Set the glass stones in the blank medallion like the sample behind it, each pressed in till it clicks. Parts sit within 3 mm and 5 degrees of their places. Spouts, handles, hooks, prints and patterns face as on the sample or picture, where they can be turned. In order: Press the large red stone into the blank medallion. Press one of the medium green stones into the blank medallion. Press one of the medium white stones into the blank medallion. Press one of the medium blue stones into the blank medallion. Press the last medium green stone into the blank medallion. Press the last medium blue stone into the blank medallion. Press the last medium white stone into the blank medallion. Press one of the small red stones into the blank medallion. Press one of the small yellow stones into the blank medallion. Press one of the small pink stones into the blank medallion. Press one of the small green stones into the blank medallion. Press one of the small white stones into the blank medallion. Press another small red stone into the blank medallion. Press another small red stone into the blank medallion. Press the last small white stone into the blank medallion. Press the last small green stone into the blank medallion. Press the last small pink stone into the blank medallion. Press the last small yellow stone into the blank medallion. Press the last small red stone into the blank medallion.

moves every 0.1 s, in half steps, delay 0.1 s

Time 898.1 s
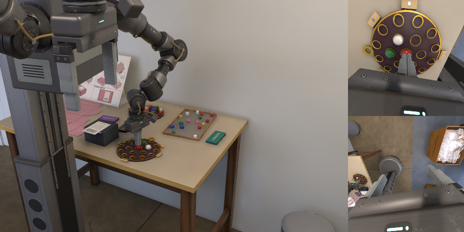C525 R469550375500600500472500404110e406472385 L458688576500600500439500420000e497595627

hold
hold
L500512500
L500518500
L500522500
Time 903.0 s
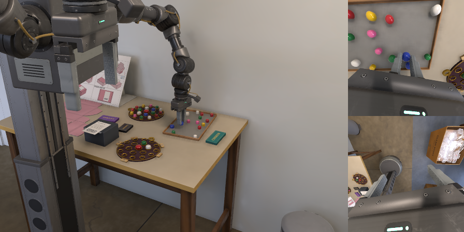C525 R469550375500600500472500404110e406472385 L506685626500600500440500420021e488562654

L443492418
L440496415
L440498415e530534467
L440500415
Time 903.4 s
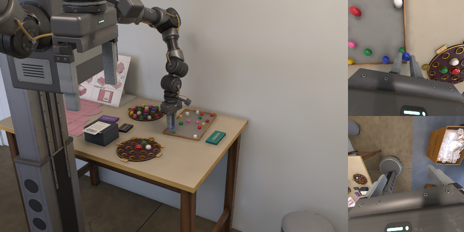C525 R469550375500600500472500404110e406472385 L493682608501600500439501420021e490566652

L442500416
L439502416500502503500
L440502415
L440504415
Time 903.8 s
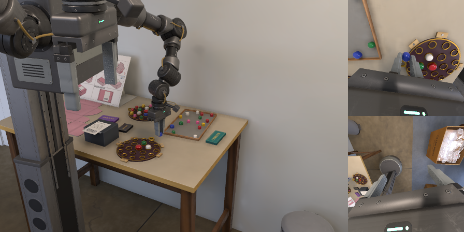C525 R469550375500600500472500404110e406472385 L480682590500600500439500421021e497576641

L443506418e539568401
L450508430e533560403
L461508441e523550413
L474508464e510532441
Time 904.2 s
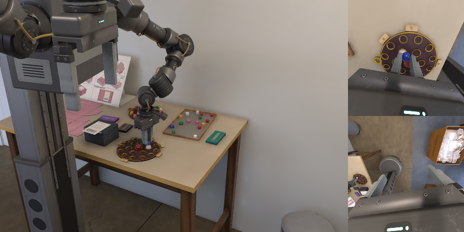C525 R469550375500600500472500404110e406472385 L468684572500600500439500421021e505590622

L485506481
L494502492
hold
hold
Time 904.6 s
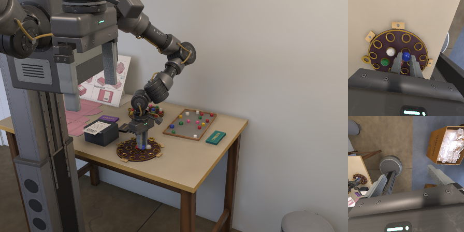C525 R469550375500600500472500404110e406472385 L464685567500600500439500421021e506595613

hold
L500516500
L501530502500498500500
L500528503
